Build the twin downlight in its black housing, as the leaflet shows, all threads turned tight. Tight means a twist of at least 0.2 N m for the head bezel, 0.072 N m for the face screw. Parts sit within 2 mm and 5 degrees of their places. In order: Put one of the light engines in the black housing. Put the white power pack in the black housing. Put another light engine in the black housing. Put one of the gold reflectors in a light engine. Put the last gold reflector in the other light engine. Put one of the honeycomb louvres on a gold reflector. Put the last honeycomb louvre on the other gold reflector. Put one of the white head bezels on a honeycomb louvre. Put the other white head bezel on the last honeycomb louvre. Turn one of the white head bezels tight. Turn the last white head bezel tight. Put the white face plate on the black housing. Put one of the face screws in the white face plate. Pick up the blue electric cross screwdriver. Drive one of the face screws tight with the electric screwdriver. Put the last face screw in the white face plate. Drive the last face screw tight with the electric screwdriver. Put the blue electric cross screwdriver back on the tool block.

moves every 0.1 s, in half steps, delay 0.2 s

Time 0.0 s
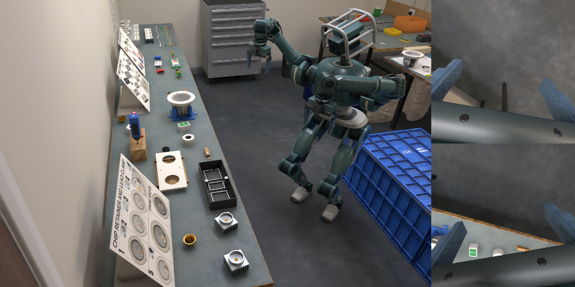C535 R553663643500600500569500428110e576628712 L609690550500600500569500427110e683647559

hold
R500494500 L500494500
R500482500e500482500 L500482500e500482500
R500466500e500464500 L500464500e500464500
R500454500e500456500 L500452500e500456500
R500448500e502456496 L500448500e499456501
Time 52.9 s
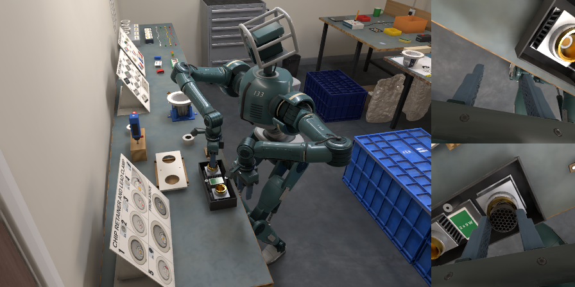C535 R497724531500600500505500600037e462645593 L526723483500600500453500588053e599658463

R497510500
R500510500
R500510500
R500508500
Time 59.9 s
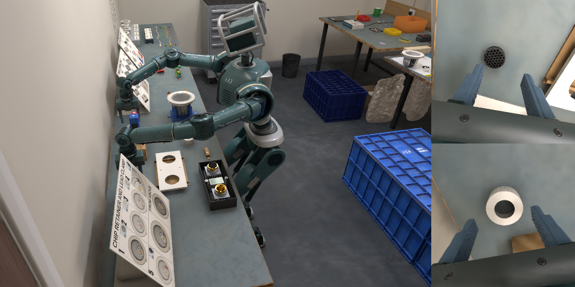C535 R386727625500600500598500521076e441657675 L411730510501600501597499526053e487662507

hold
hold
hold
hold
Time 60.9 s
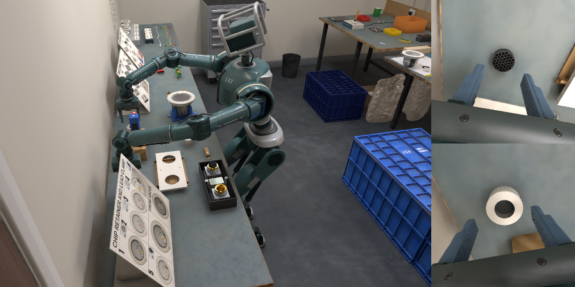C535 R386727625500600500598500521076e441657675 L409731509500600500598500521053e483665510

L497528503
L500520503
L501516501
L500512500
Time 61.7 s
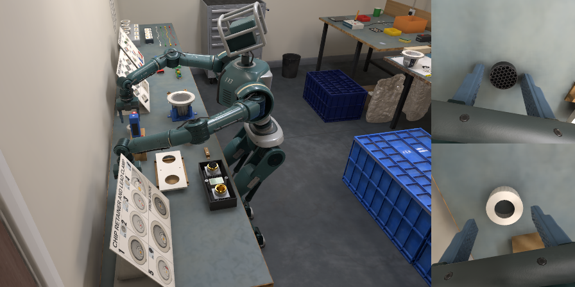C535 R386727625500600500598500521076e441657675 L408742510500600500598500521053e482670512

hold
hold
hold
hold
hold
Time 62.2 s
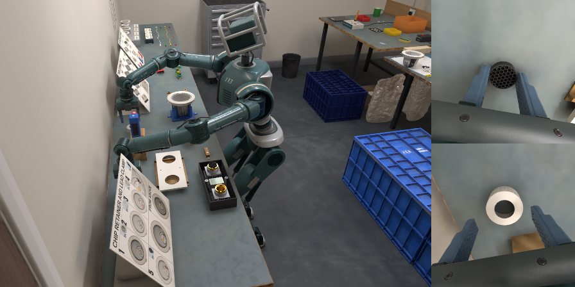C535 R386727625500600500598500521076e441657675 L408741510500600500598500521037e482670512

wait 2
L513474505500494500500
L529446511500486500500
L557436524500476500500e552446450
L582442533501466499500
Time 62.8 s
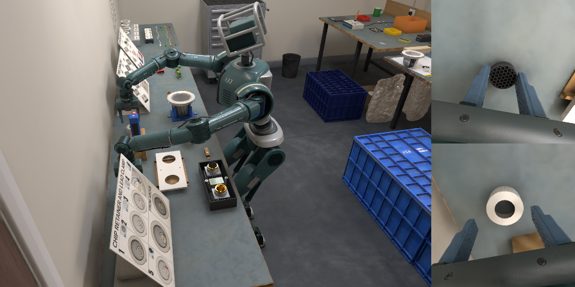C535 R386727625500600500598500521076e441657675 L410738511500600500597500524037e483668511

L602448532501456499500
L613452526501450499500
L620464515501452499500
L624476503500454497500
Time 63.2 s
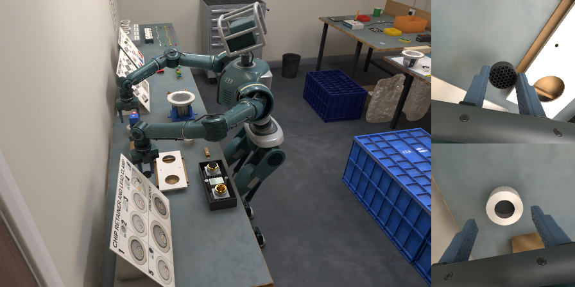C535 R386727625500600500598500521076e441657675 L429725517499600500587501550037e498658498

L628486492500456497500e612506460
L628494483500458497500
L627500476501460499500
L625502470501458499500
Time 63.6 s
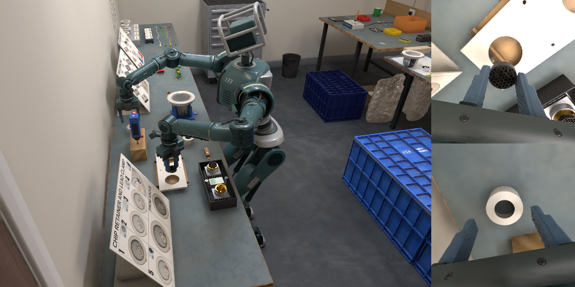C535 R386727625500600500598500521076e441657675 L456720517499600500565501576037e522657488

L619500459500456497500
L617500447500454497500
L611500434500452497500
L601502424500452497500e610566543
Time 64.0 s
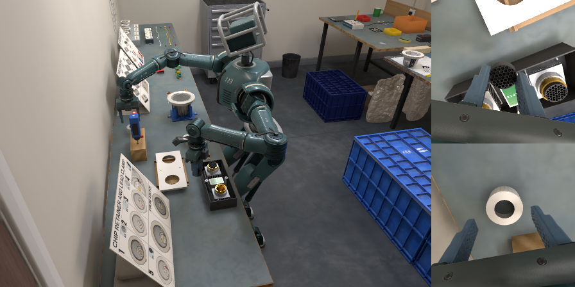C535 R386727625500600500598500521076e441657675 L483720510499600500537500593037e551668485

L577512436500464497500e579550539
L550522457500478497500e548532529
L527518476499488496500e523512514
hold
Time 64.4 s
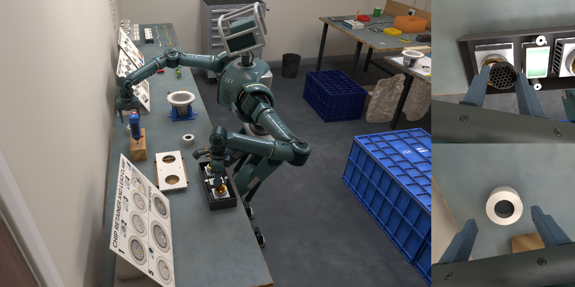C535 R386727625500600500598500521076e441657675 L502722496499600501507499600037e575681493

hold
hold
hold
L497504500499500501500
L496508501
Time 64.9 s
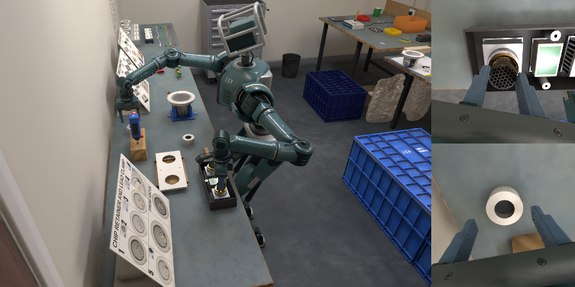C535 R386727625500600500598500521076e441657675 L504723495500600500504500600037e578683495

L497510500
L499510499
L500510500
L500510500
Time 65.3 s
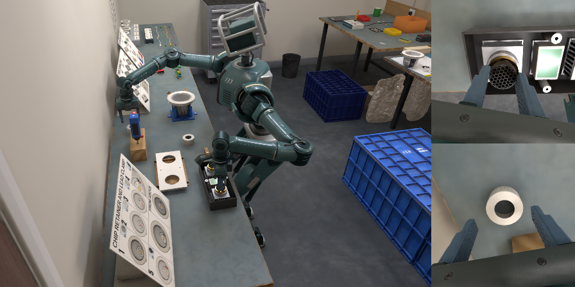C535 R386727625500600500598500521076e441657675 L503725495500600500504500600037e578682495

L500508500
L500504500
hold
hold
L500500500
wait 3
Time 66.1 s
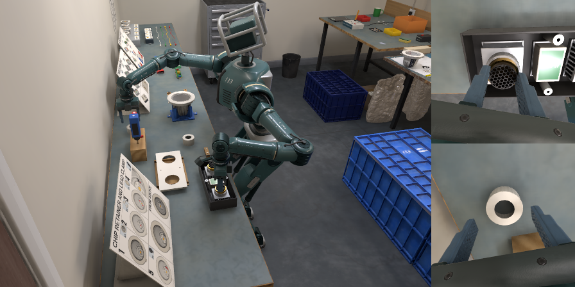C535 R386727625500600500598500521076e441657675 L503726495500600500504500600037e578682495

L500500500500500500510
L500500500500500500508
hold
hold
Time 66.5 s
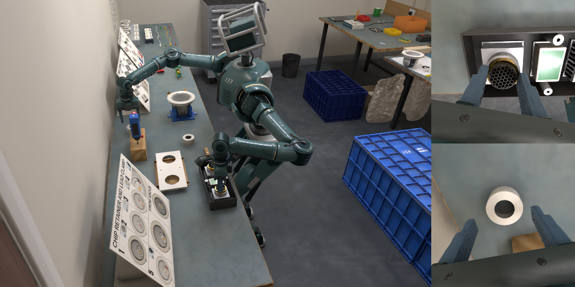C535 R386727625500600500598500521076e441657675 L503726495500600500504500600045e578682495

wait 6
L495482515500508500500
L487462536500518500500
L474454567500530500500
L465454592500542500531
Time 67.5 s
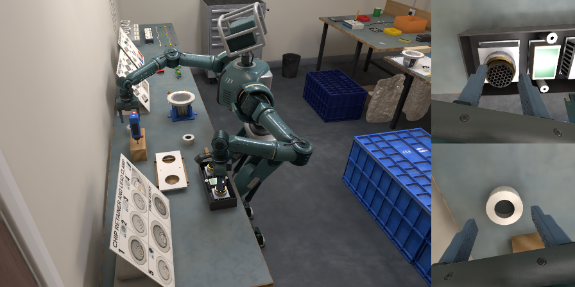C535 R386727625500600500598500521076e441657675 L503723497500600500508500600045e577682495

L460460604501550501500
L460466610503552500500
L458476611501550499500
L457484613501548499500
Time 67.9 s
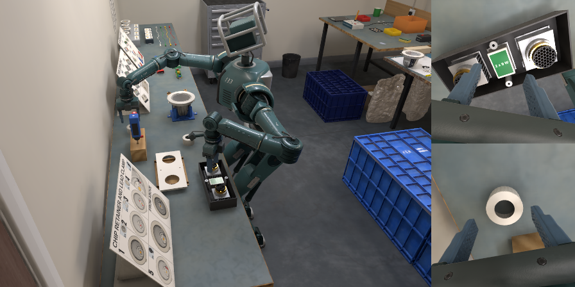C535 R386727625500600500598500521076e441657675 L495714517499600500540501592064e566675489

L458492614501546501500e371426498
L458498614501544501500e363420516
L457500613503544500500
L455502614503544500500
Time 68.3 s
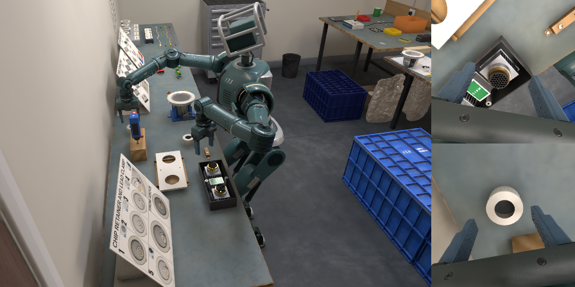C535 R386727625500600500598500521076e441657675 L486711542499600499570501572076e539660485

L456508616503544500500
L456514616503546500500
L457522613503550500500e380482588
L457532610501552501500
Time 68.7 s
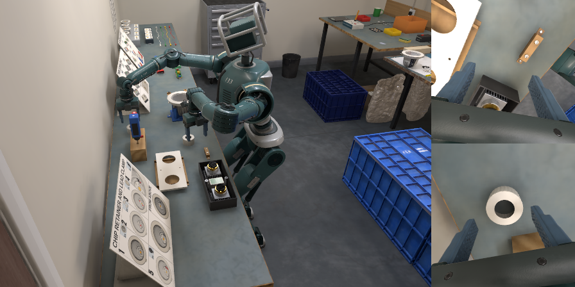C535 R386727625500600500598500521076e441657675 L476712567500600499590500545076e507647495

L458540606501550501500
L463546599503546500500
L471546572501534501500
L482542543501520501500
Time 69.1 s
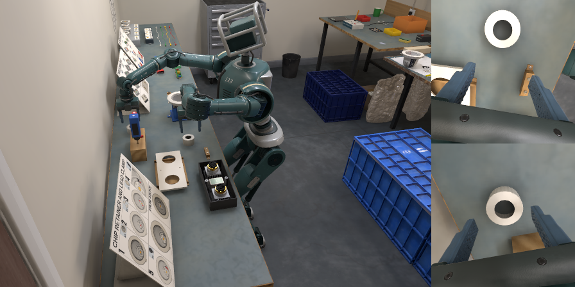C535 R386727625500600500598500521076e441657675 L468719590501600499600499508076e483646516

L491526519
L497508506501502501500
hold
hold
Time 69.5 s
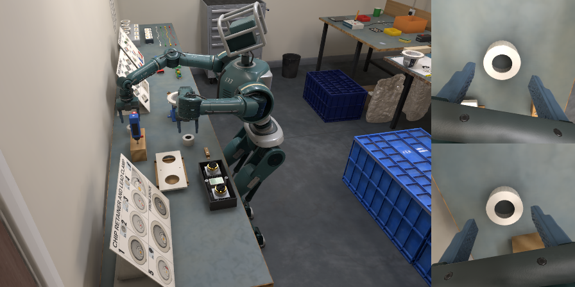C535 R386727625500600500598500521076e441657675 L464726598501600500600499495076e474652526

hold
hold
L497518503
L496536504e493514507
L498540504e491518511
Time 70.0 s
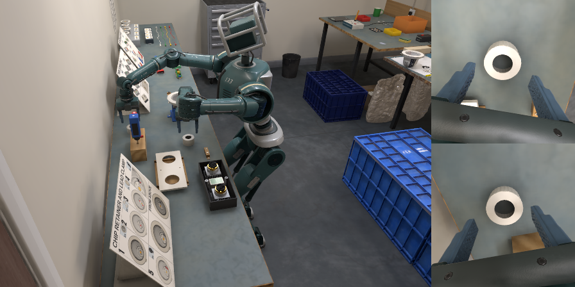C535 R386727625500600500598500521076e441657675 L464727598500600500600500495076e474652526

L500536503e493518507
L500532500e494518505
L500528500e496514504
L500516500
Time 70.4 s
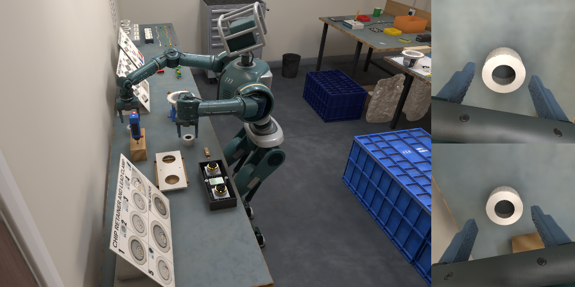C535 R386727625500600500598500521076e441657675 L464735599500600500600500495076e472655528

hold
hold
L500500500500500500474
hold
hold
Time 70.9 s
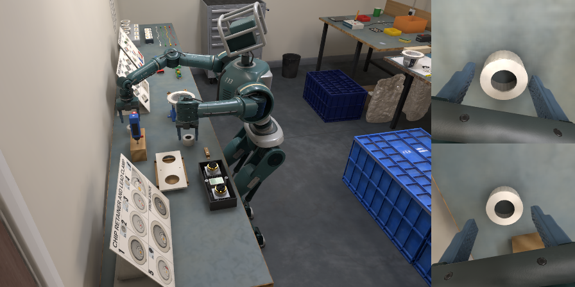C535 R386727625500600500598500521076e441657675 L464738599500600500600500495076e472657529

hold
hold
hold
hold
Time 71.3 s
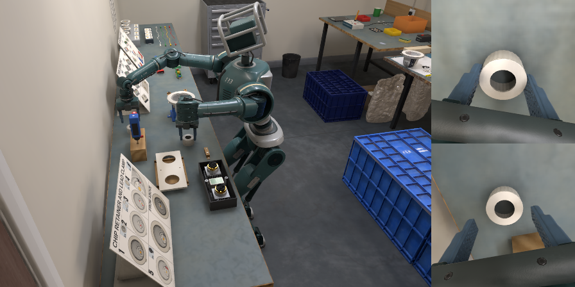C535 R386727625500600500598500521076e441657675 L464738599500600500600500495059e472657529

hold
R500518500
R503536500
R503540500
R501534501
R500530500
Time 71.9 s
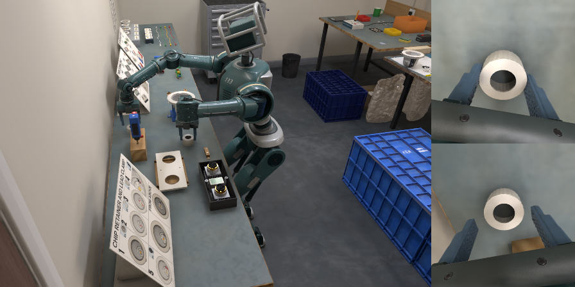C535 R386732625500600500598500521076e440659675 L464738599500600500600500495059e472657529

R500528500
R500516500
hold
R500500500
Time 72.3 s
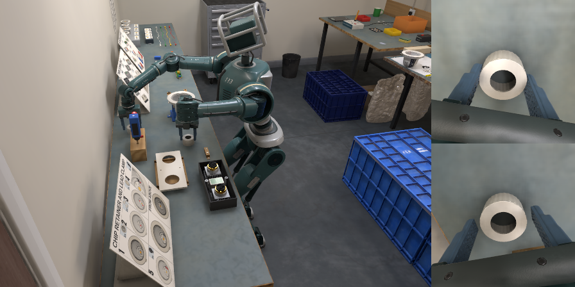C535 R387738625500600500598500521076e440663674 L464738599500600500600500495059e472657529

hold
R500500500500500500474
hold
hold
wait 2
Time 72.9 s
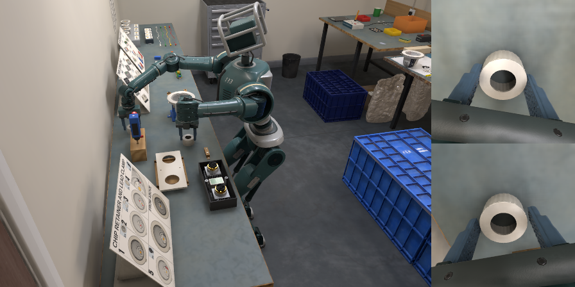C535 R387738625500600500598500521063e440663674 L464738599500600500600500495059e472657529

hold
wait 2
R506480500500488500500 L499476493500490500500
R513464502500474500500 L497454481500474500500
R521468502500448500500 L492454464500444500500
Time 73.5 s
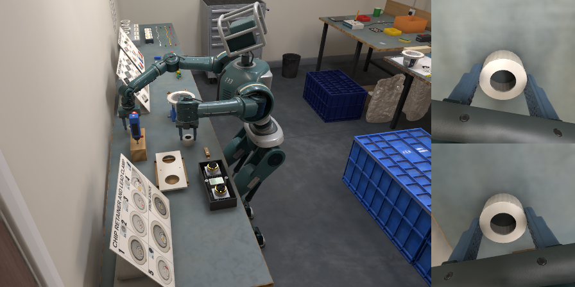C535 R387738625500600500598500521058e440663674 L464738599500600500600500495059e472657529

R531486501501422499500 L488464448500420500500
R535492503501412499500 L486468440500408500500
R538494503499410499500 L484468438500406500500e542472454
R538494503499410499500 L486468440499406499500
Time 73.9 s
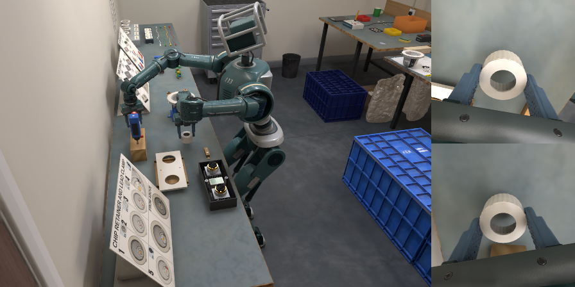C535 R391733625500600500583500556058e441659679 L462729592500600500594500534059e477652521

R537494505500410500500 L486466440499408499500
R537494505500408500500 L486468440500408500500
R538492503501408499500 L486468440500406500500
R537492505501410499500e506492522 L486468440499406499500
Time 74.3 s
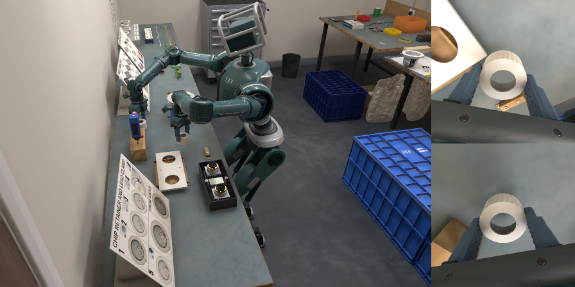C535 R399731626500600500528500596058e442657686 L459722578500600500548500588059e487647511

R537494505500410497500e506490522 L484468438499406499500e541480476
R538496503499410499500 L484468441499406499500
R538494503500410500500 L486468440497408500500
R535494503500408500500 L486468440497408500500
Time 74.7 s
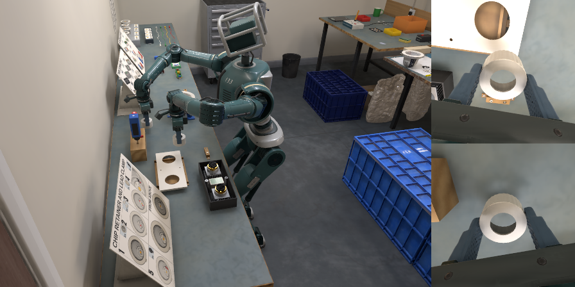C535 R408730627500600500459500591058e443656691 L456714565500600501478499598059e497644503

R535494503501408499500 L487470444500412500500
R537494505501410499500 L488474454500428500500
R538494503499410499500e506494516 L493480466499446499500e519490494
R538494503499408499500 L495490483499470499500e510488499
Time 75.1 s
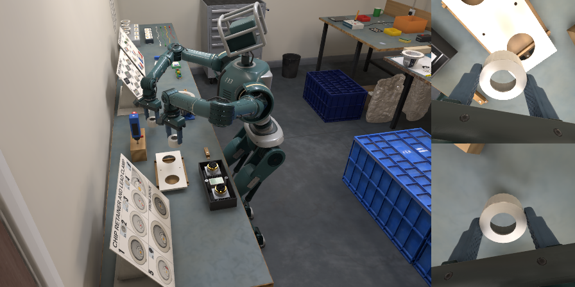C535 R416728628500600500410500543058e444656696 L453707552500600501420500561059e505643498

R537494505501408499500 L497498494
R537494505501410499500
R538494503500410500500
R538494503500410500500
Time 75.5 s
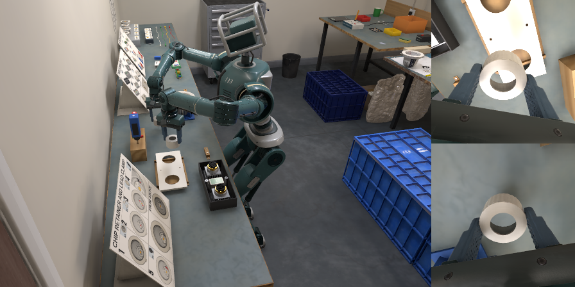C535 R424727629500600500403500475058e445655699 L452705547501600500408500538059e508641498

R537494505501408499500
R535494503501408499500e504494507
R537494505500410497500
R538494503500410497500
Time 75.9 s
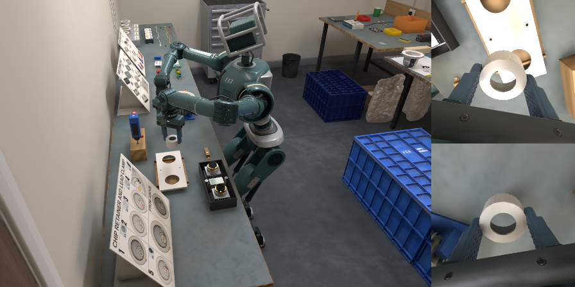C535 R432726630499600500442500419058e446656702 L452705547501600500408500539059e507641498

R538494503500410500500
R535494503500410500500
R534494504500414500500e504494504
R528496504501430499500
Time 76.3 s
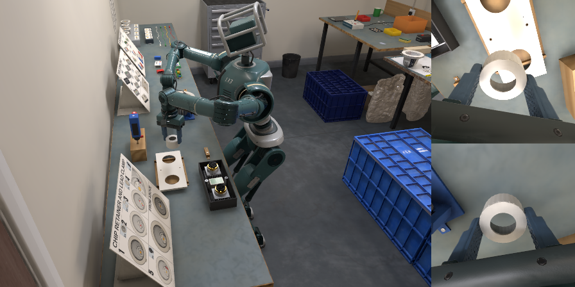C535 R441724631500600500507500400058e447656704 L452705547501600500408500539059e507641498

R521496502501450499500
R511498501500472500500
hold
hold
